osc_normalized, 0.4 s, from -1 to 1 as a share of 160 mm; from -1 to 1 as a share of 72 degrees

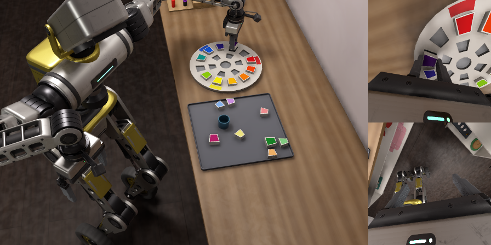R 279 -291 292, 0 0 -100, 0 -100 0, 110. L 243 610 47, 0 0 -100, 19 -98 0, 33. Base. Camera 779 -609 1172, -34 52 -78, 85 52 -3

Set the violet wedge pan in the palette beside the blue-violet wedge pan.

[0.000, 0.000, 0.000, 0.000, 0.000, 0.000, -1.00, -0.002, 0.002, -0.091, -0.001, 0.001, 0.007, 0.21, 0.000, 0.000, 0.000]
